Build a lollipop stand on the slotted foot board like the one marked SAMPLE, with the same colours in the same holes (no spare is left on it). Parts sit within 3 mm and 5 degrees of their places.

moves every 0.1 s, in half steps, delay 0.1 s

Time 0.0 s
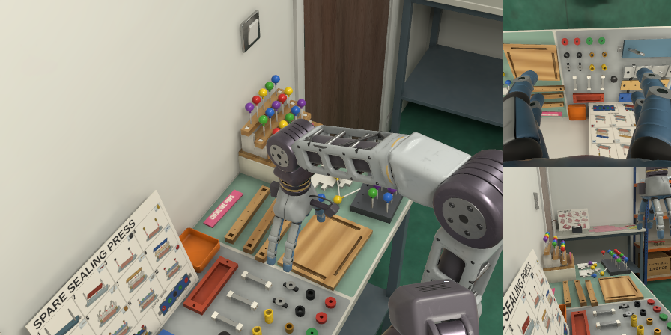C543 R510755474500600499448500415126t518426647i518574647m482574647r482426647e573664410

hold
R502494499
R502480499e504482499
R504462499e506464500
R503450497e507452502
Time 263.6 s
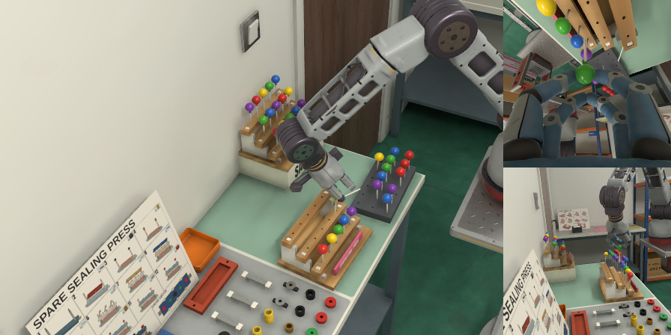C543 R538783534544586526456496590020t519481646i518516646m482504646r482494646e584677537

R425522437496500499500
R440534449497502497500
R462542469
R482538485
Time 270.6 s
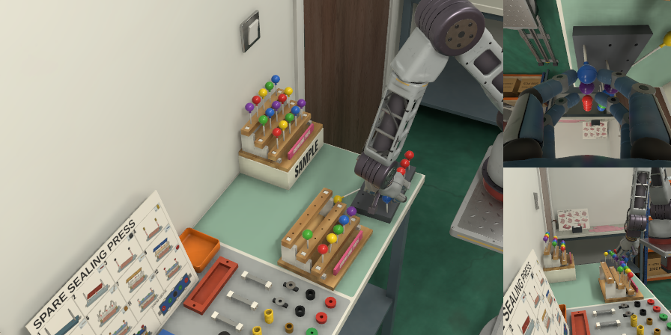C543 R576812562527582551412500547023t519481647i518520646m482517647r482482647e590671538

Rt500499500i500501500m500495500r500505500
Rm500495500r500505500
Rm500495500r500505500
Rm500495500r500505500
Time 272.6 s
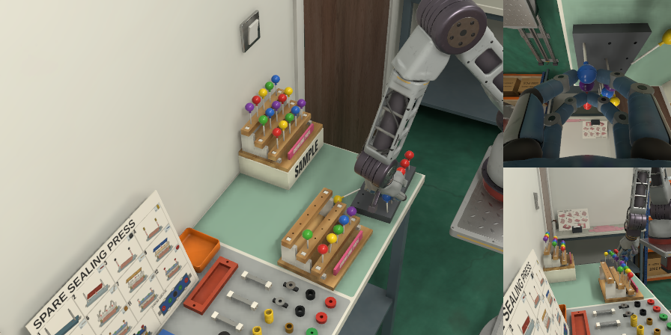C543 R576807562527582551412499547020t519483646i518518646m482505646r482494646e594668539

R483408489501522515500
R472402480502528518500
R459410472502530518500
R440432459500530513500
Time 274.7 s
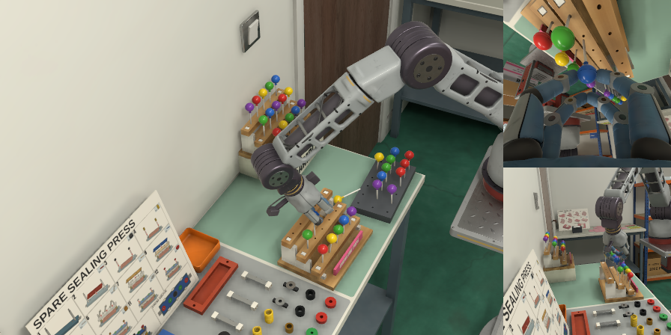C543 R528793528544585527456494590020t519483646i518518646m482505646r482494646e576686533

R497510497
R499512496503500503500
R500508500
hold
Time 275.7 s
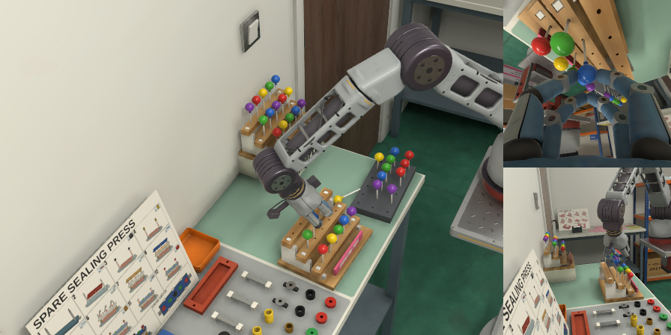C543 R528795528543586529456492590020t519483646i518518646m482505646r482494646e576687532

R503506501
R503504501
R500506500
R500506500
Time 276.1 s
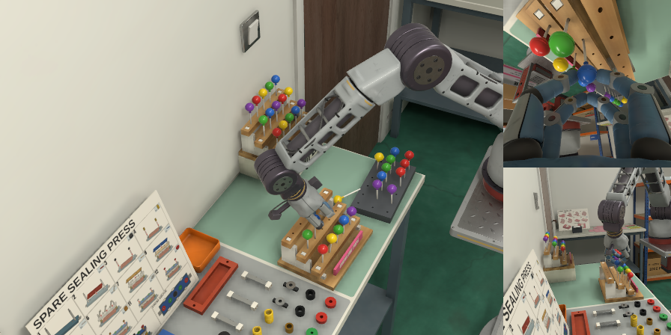C543 R528796528543586529456492590020t519483646i518518646m482505646r482494646e575687532

R499508498502500499500t500507498i500490497m500488495r500512495
R501508496506502500500t500502499i500497499m500496498r500504498
R499510492509502501500t500499500i500501500m500500499r500499500
R499508492511500501500m500501500
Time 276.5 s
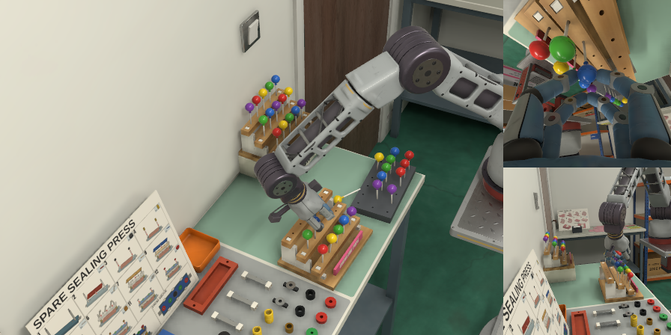C543 R528798528543585531457489590022t519481646i518519646m482506647r482493647e575689531

R499506492511500501500t500499500i500501500r500499500
R500504494t500499500m500501500
R501504496504500501500t500497500i500503500m500502500r500497500
R501504497503500501500t500493500i500506500m500508500r500492500
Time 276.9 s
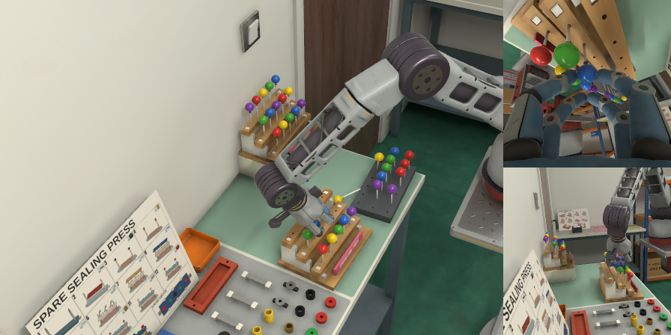C543 R528799527543583536457484589025t519480646i518521646m482508647r482492647e574690529

Ri500506500m500512500r500488500
Rm500514500r500487500
Rt500500501i500501500
Rm500506500
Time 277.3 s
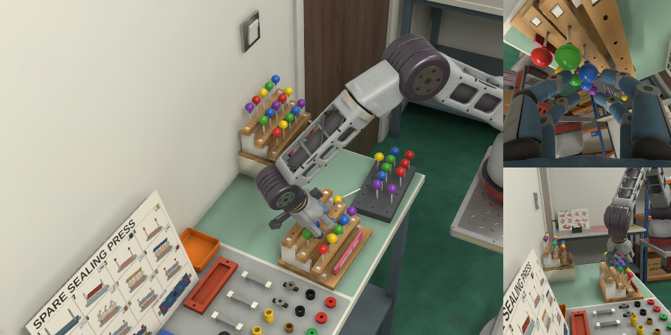C543 R528799526542583536457483589037t519474646i518526646m482521647r482479647e574690528

R504488505t500502500i500498500
R511470509498502501500t500502500i500497500
R531468523496506499500
R557486544494514496500
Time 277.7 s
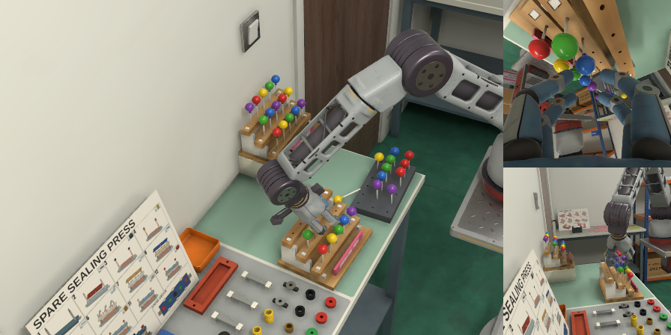C543 R531795528543584534459484590032t519476647i518524646m482523647r482477647e577686530

R580506561493520492500
R589514569491524492500
R589514569492526494500
R589514569492528494500
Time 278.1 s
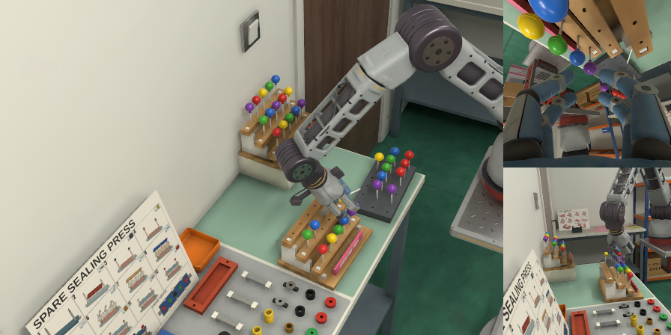C543 R548797541551583523473491596031t519476647i518523646m482523647r482477647e582678540

R589514569492530494500
R589514569492534496500
R591514568493536498500
R591514568495538498500
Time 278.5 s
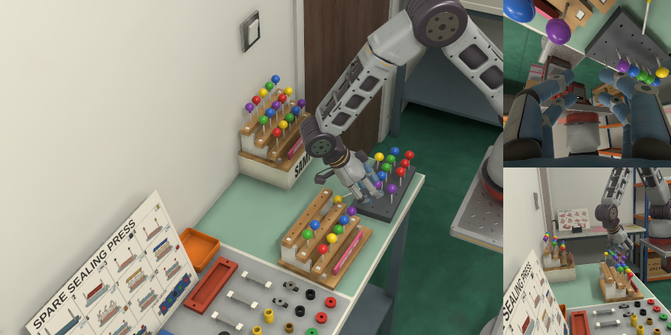C543 R569800555556583504498497600031t519476647i518523646m482523647r482477647e588672553

R587512568495540498500
R578512562495540498500
R561518547497532499500
R534530526500518500500
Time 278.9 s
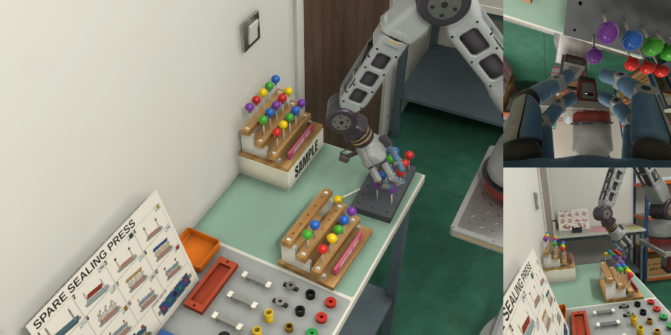C543 R582802565556582488521500598031t519476647i518523646m482523647r482477647e593669565

R513528508500508500500
R505516502
hold
hold
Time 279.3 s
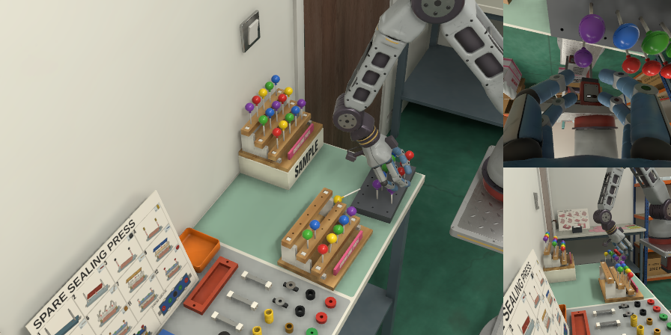C543 R584806567556582486525500597031t519476647i518523646m482523647r482477647e591670568

hold
R492512496
R489524493503498501500
R490530495
R497526499
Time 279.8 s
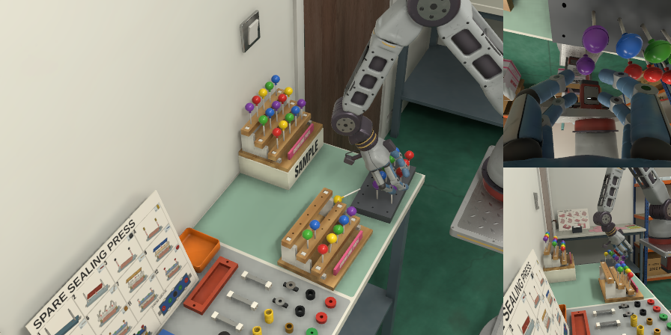C543 R582810566556582487524499597031t519476647i518523646m482523647r482477647e588673567

R498518501
hold
R500500500
Rt500502500i500499501m500498500r500502500
Rt500505500i500496501m500494500r500505500
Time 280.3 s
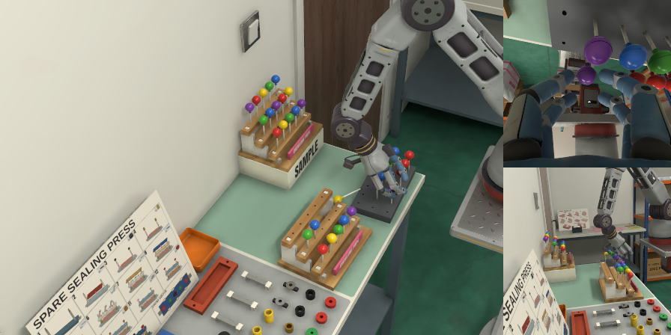C543 R582812566556582487524499597031t519477647i518523646m482523647r482477647e586674567

Rt500505500i500495500r500505500
Rt500505500i500494500m500494500r500505500
Rt500505500i500494500m500494500r500505500
Rt500501500i500499500m500494500r500505500
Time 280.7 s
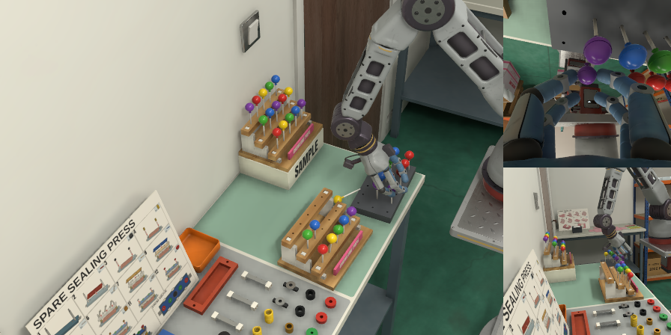C543 R582812566555582487524499597022t519481647i518520648m482516647r482483647e586674567

Rm500494500r500505500
Rt500500499m500494500r500506500
Ri500499499m500494500r500506500
Rm500494499r500506499
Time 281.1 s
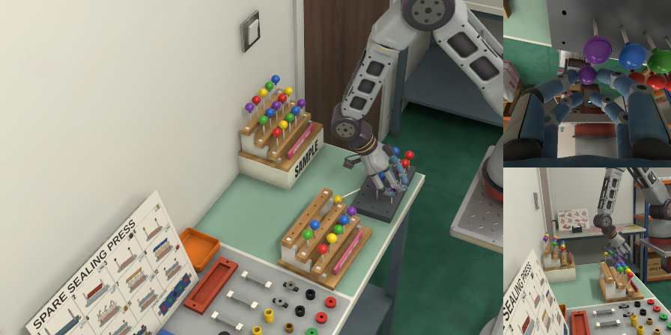C543 R582812566555582487524499597024t519481647i518520647m482509647r482489647e586674567

Rm500495500r500506500
Rt500502499i500497499m500498499r500502499
Rt500506498i500491497m500494497r500506497
Rt500509497i500486495m500488494r500511494
Rt500511496i500483494m500486493r500514493
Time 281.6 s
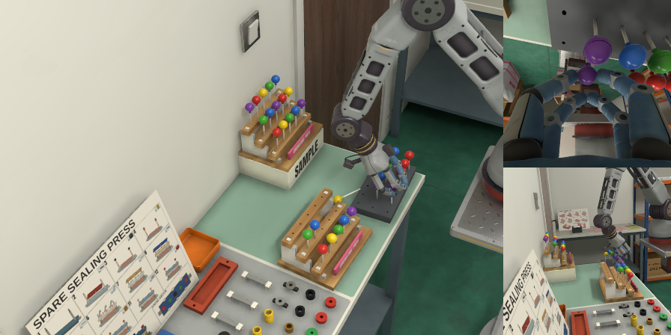C543 R582812566555582487524499597022t519482646i518519647m482506646r482493646e586674567

hold
Ri500485495
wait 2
R500476500
R497450499500498500500
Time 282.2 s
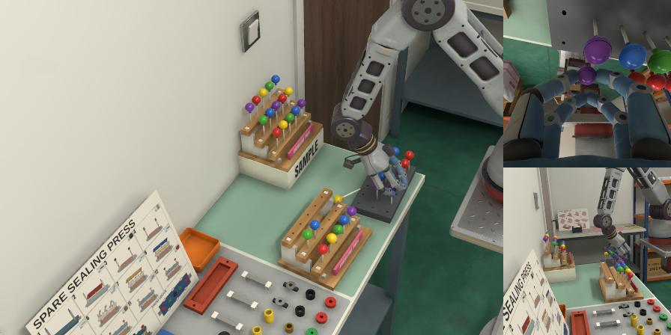C543 R582811566556582487524499597020t519482646i518518646m482505646r482494646e587673567

R491420492500490506500
R483408487499482511500
R474400479499474515500
R459410474498470513500
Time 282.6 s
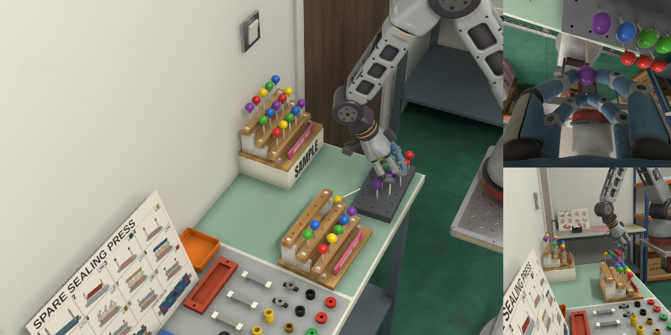C543 R579793564551586493513500599020t519482646i518518646m482505646r482494646e602662562

R438432462499466509500
R421458453499464504500
R410482446500464500500
R408496443499466498500
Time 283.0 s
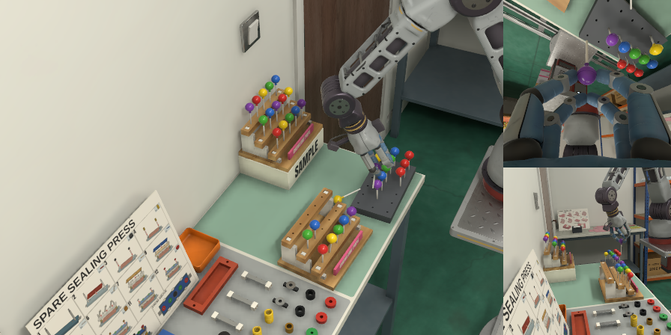C543 R562783554547588506486501599020t519482646i518518646m482505646r482494646e603662554

R406502441499468498500
R407502443500470500500
R407502443500474500500
R410508446500476500500
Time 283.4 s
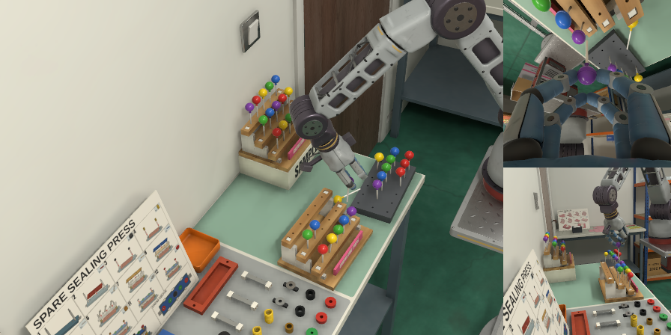C543 R546784544546588514468501595020t519482646i518518646m482505646r482494646e590670546

R422522453501478497500
R438538462502482493500
R462546477502488493500
R482542489
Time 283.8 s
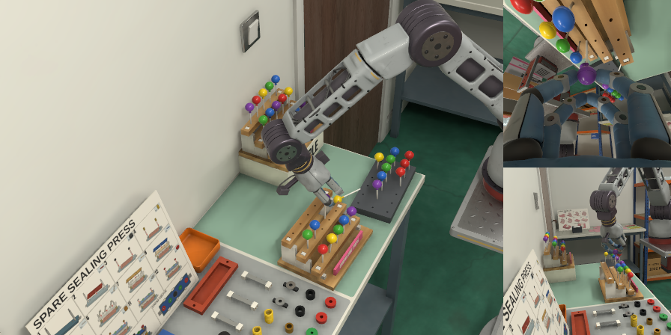C543 R533790536547585521457502590020t519482646i518518646m482505646r482494646e579681539

R497524497
hold
R500500500
hold
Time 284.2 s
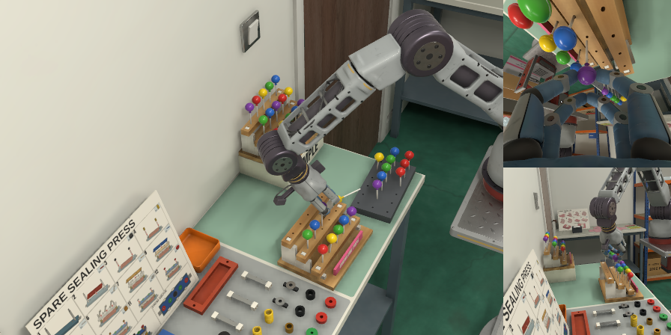C543 R532793536547586521456502590020t519482646i518518646m482505646r482494646e577683539

hold
R498506501
R496510499
R496512499
R498506501
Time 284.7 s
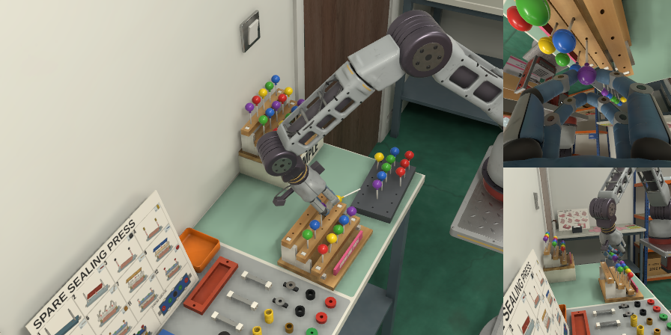C543 R532794536547586521456502590020t519482646i518518646m482505646r482494646e576684539

R501504502
hold
hold
hold
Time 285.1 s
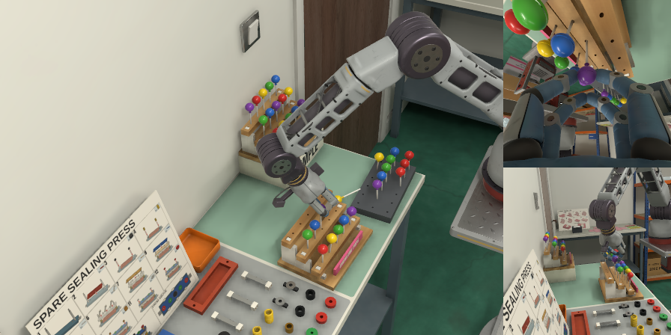C543 R532795536547586521456502590020t519482646i518518646m482505646r482494646e576684539

R502500499
R504502499
R504504501
R503504501
R503504501
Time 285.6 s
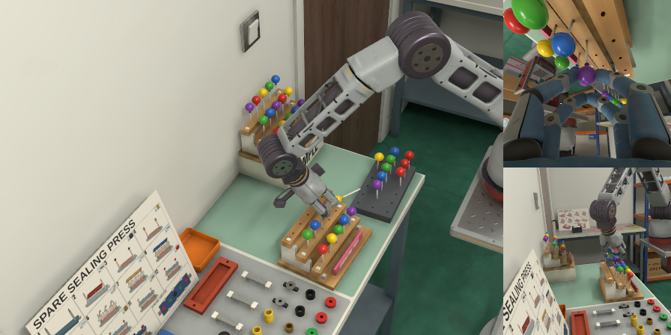C543 R532796536547586521456502590020t519482646i518518646m482505646r482494646e576684539

R502504499
R502506499
R500508500
R499510498503500501500t500505498i500493498m500493497r500507497
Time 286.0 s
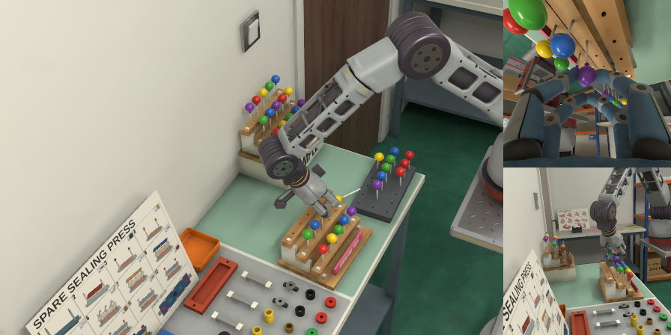C543 R533797536547586521456502590020t519482646i518518646m482505646r482494646e576685539

R500508494508502504500t500501500i500499500m500499500r500501500
R501508489511502502500t500499500i500501500m500501500r500499500
R502506489511500502500
R502506493509500501500t500499499i500500499m500501499r500499499
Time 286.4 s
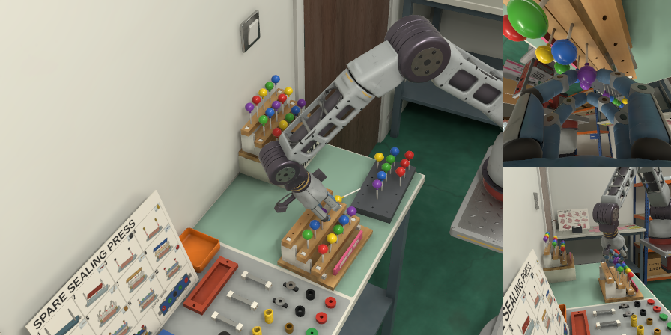C543 R533798535546585526457495590024t519480647i518520647m482506646r482492646e576686536

R502504495507500502500t500499500i500501500
Rt500495500i500505500m500505500r500495500
Rt500493500i500507500m500511501r500489501
Ri500505500m500514501r500486501
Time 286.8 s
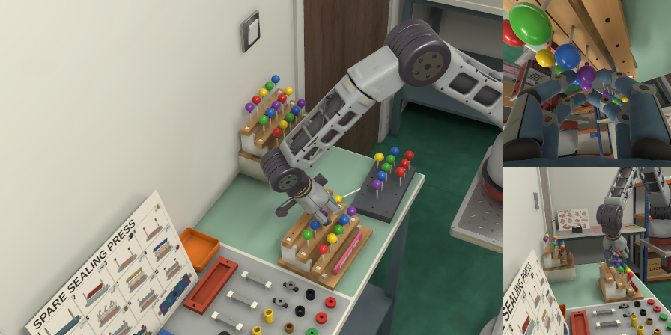C543 R533799534545584529457492590032t519476646i518524647m482511646r482488646e576686535

Rt500498500i500502500m500513501
Rt500501500i500499500m500508500
R501498502t500502500i500498500
R506480504t500503500i500498500
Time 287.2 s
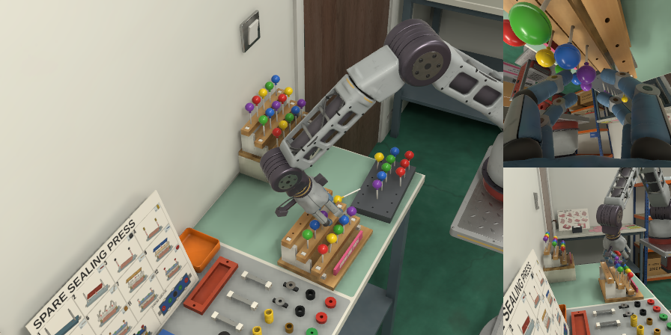C543 R533799534545584529457492590035t519475646i518525647m482523647r482477646e576686535

R517464513
R541474534502498499500
R566496556501498496500
R580510568502498493500
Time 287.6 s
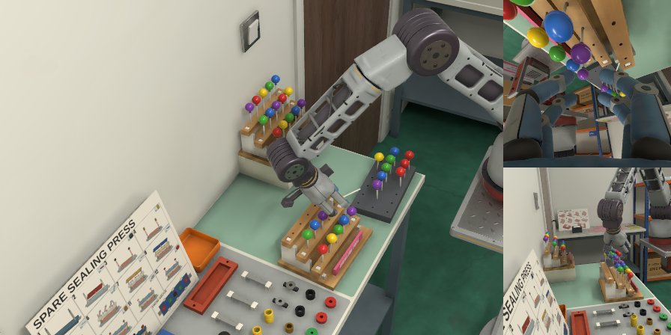C543 R540795540546584530456492589031t519477646i518524646m482523647r482477647e581679538

R584512571
R584514571501500496500
R584512573500502494500
R582512571500502494500
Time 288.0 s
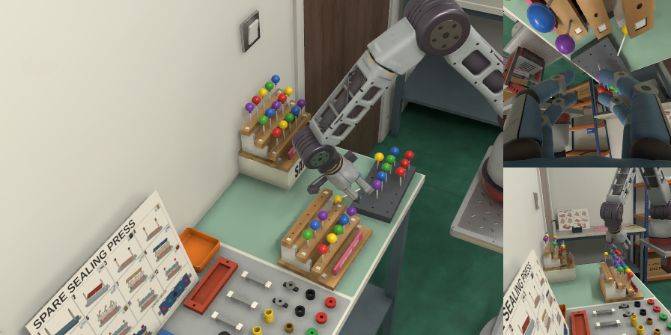C543 R557797555549582530456494590031t519477646i518524646m482523647r482477647e587673545

R584512571499504496500
R584512571497506497500
R584512573497508497500
R584512571497510497500
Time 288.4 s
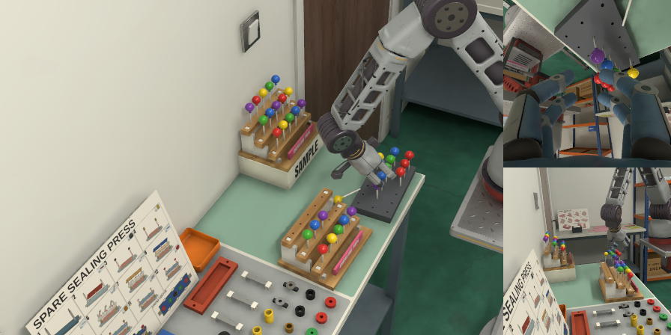C543 R574800569552581526459496591031t519477646i518524646m482523647r482477647e592668554

R582512571497512499500
R577512564496512499500
R566512558496512501500
R543520538498510501500
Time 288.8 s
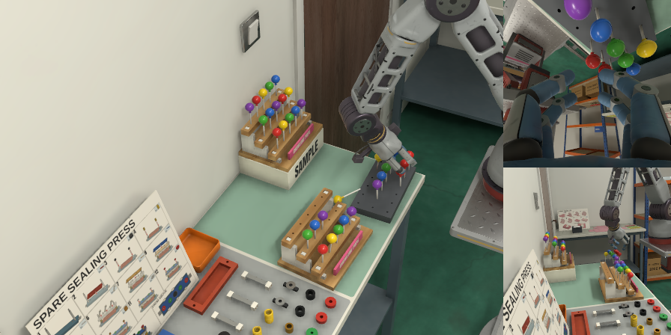C543 R590802582554582519467499594031t519477646i518524646m482523647r482477647e597666564

R521530518
R506524504
hold
hold
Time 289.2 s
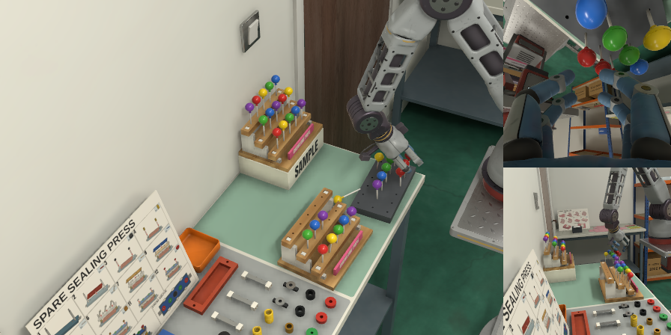C543 R592806584555582518469499595031t519477646i518524646m482523647r482477647e594667566

hold
R493512498
R489526499
R489532499
R496526499
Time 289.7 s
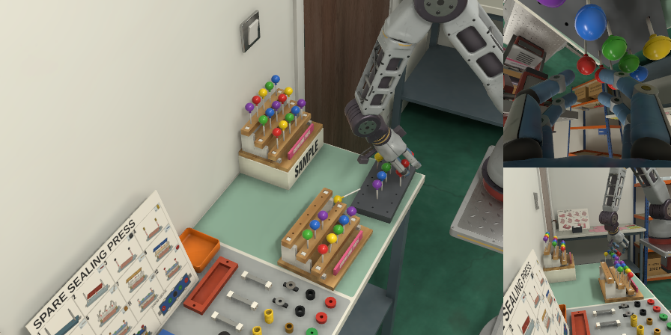C543 R591810584555582518469499595031t519477646i518524646m482523647r482477647e590670567

hold
R500506500
hold
Rt500502500i500497500m500497500r500503500
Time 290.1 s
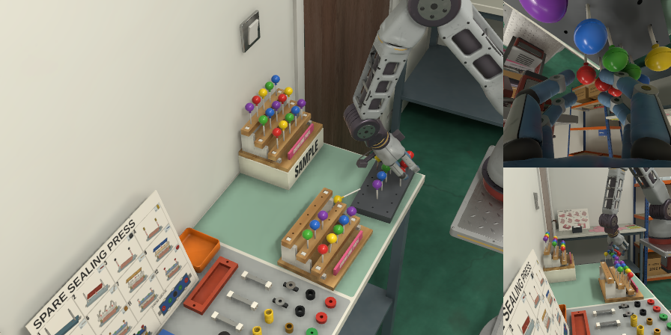C543 R591812584555582518469499595031t519477646i518524646m482523647r482477647e589672567

Rt500504500i500495500m500495500r500505500
hold
Rt500504500i500495500m500495500r500505500
Rt500504500i500495500m500495500r500505500
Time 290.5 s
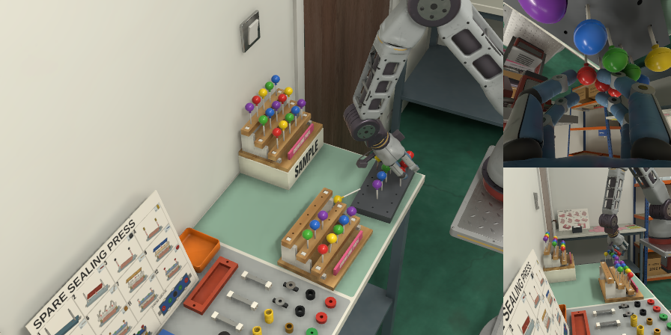C543 R591812584555582518469499595024t519480646i518520647m482519647r482482647e589672567

Rt500499500i500500499m500495500r500505500
Rm500495500r500505500
Rm500495500r500505500
Rm500495500r500505500
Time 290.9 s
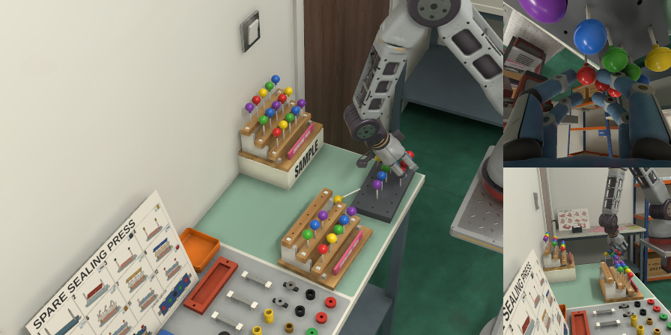C543 R591812584555582518469499595025t519479646i518520646m482513647r482487647e589672567

Ri500501501m500495500r500505500
Rm500495500r500505500
Rm500495500r500505500
Rt500502500i500497499m500497499r500503499
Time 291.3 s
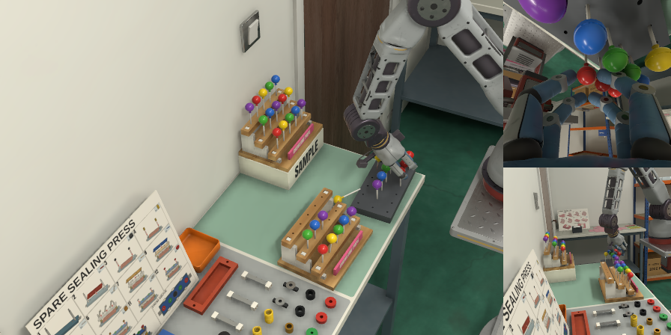C543 R591812584555582518469499595026t519479646i518521647m482507647r482493647e589672567

Rt500506498i500490497m500492496r500508496
Rt500502500i500497500m500497500r500503500
Ri500498500m500497499r500503499
Rt500505499i500493498m500492497r500508497
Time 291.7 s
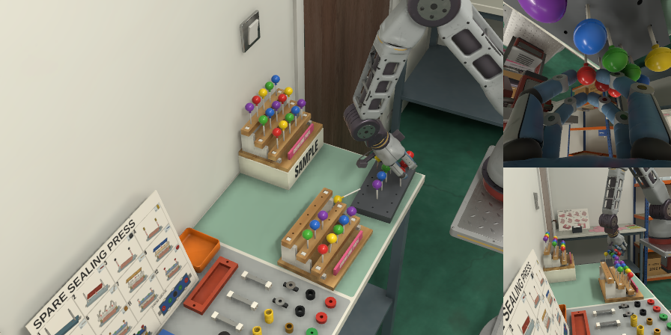C543 R591812584555582518469499595023t519480647i518519647m482507647r482493647e589672567

Rt500509497i500487495m500486493r500514493
Rt500510496i500485494m500485492r500515492
Rt500511496m500484492r500516492
hold
hold
